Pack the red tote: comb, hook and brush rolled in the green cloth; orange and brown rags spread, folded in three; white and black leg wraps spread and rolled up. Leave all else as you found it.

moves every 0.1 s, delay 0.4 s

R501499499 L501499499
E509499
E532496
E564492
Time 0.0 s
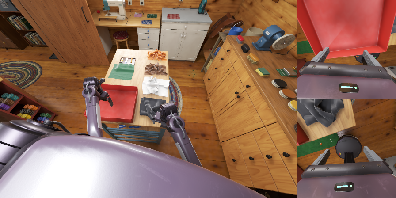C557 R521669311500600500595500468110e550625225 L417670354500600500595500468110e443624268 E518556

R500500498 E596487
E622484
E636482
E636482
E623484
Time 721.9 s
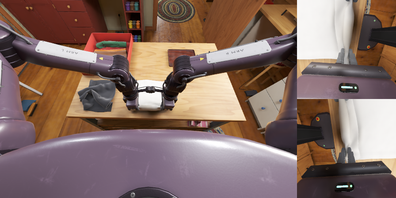C563 R517642312486598488502512599007e590540309 L482642312513598488499488401013e408542312 E500563

R500498509486500500500 L500498510486500500500e512498504
R500499510486500500500e486498506 L500499510487500501500e514498505
R500502512485499500500 L500502512486500501500e518501507
R500504515485499500500 L500505515484500500500
R500507516484500500497 L500507516484500500500
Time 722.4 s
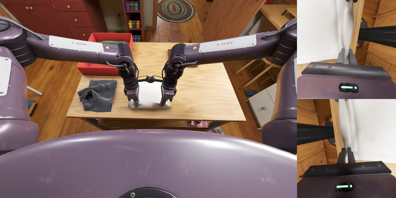C563 R517640316485592463501537593007e584541312 L482640316513592462499462408013e414542315 E500563

R500507516485500500500 L500507516485500500500
R500508514488500500500 L500509514488500500500
R500510512491500499500 L500510513491500500500
R500512511493500499500 L499512512493499501500
R500512511494501500500 L500512512494499501506
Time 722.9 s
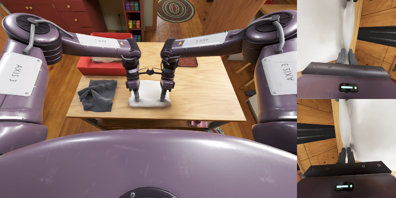C563 R517641323485577439500562578006e566545318 L482642323513577438499437422013e432547319 E500563

R500509508496501500500 L500509508496500500500
R501505505498500500506 L500505505
hold
hold
hold
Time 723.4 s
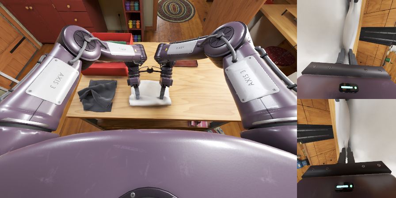C563 R517645327485569430501571570005e550551319 L482646328513569429500428430013e451553319 E500563

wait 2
R500504504 L500504505
R499505506 L500504507
R500505507 L500505508
R500505507 L500505508
R500504506
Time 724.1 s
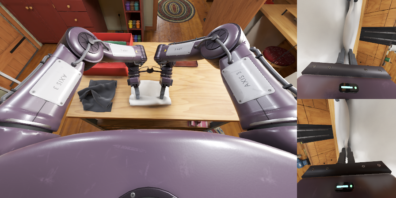C563 R517646328485569429501572570005e549551319 L482646328513569429500428430012e451553319 E500563

R500503504500500500510 L500503504500500500508
R500503503500500500503
R500503502500500500510 L500503504500500500510
L500503503500500500509
R500502503
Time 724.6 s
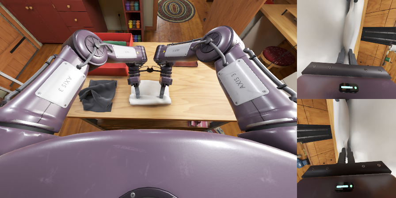C563 R517646329485569429501572570005e547552319 L482647330513569429499428430012e453554319 E500563

L500502503
hold
hold
hold
hold
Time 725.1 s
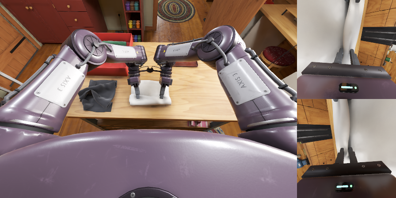C563 R517646329485569429500571570015e547552319 L482647330513569429499429430021e452554319 E500563

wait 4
L500502504
R500501505501500499500 L500501507501500500500
R500500508503500499503 L500501509503500500503
R500500510503500500500 L500500510503499500500
R500500510503500500500 L500500510503499500500
R500500510504500500500 L501500511503500500500
R500499510504500500505 L500500510504500501505
R501495509507500500500 L500496509507500501500
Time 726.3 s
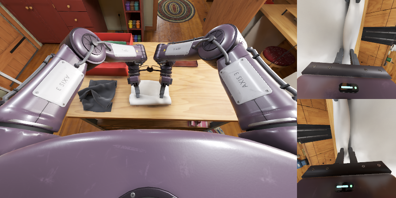C563 R517646331485572432501569572015e548551319 L482646331513571431499431428021e451553319 E500563

R500491510510500500504 L500490510510500500507
R500488511512500500500 L500487511512500500500
R500488509512500500503 L500488510513500500507
R500491503513500500500 L500491503513501500500
R499494497514500500503 L500494497513501500503
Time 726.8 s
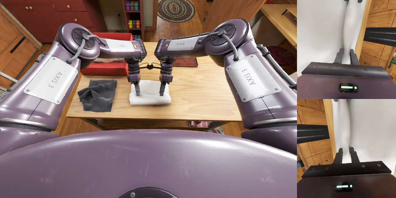C563 R517643334485578440501561579028e556546319 L482643335513578439500439421021e443548320 E500563

R500494495514500500500 L500495495514500500500
R500494495514500500503 L500495494514500500503
R500495494514500500500 L500494494514500499500
R500495494513500500503 L500495494514500499503
R499494495513501500500 L500495494513500500500
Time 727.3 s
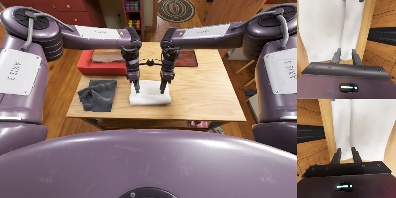C563 R517636335486592464501536593034e575539315 L482637335512592463499463407034e424541318 E500563

R499495494514501500500 L501494494513500500500
R500499493513500500500e517490489 L500498493513500500500e483490490
R500503492512499500500 L500503492513500500500e486492492
R500504491513500500500 L499505491513500500500
R500504492513500500500 L500505492513500500500
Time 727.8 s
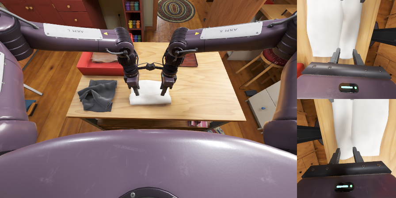C563 R517633332486598488502513599040e587535310 L483633332513598487499487401040e411537313 E500563

R500505492512500500500 L500504492512500500500
R500504491512500500503 L500504491512500500503
R500504491513500499500 L500504491513500500500
R500503492512500499500 L500503492512500500500
R500503496507500500500 L500503496507500500500
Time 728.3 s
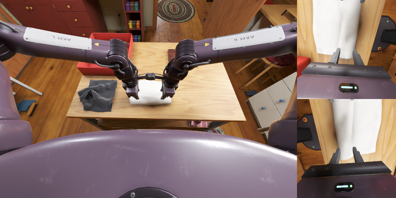C563 R517633327486598513501487599040e592534307 L482634327514598512499513401040e407536311 E500563

R500502500
hold
R500502502
hold
hold
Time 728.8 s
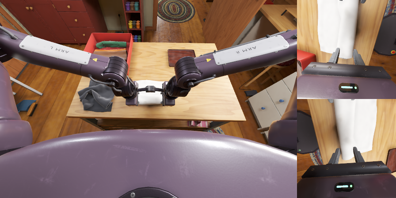C563 R517634323486594531501469595043e592535307 L482634323514594531499531405043e407536311 E500563

L500501501
L500501501
L500501501
L500501501
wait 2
R500510502 L500510501
R500519502500500500503 L500519502500500500503e504504503
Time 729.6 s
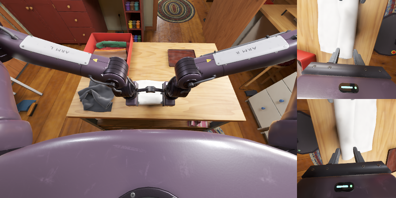C563 R517634322486594531501469595043e592535307 L482634323514594530499531405043e407536311 E500563

R500522503 L500523502
R500521503e495507504 L500521502
R500517502 L499517502
R499512503 L499512502
R500511503 L500511502
R500511503 L500511503
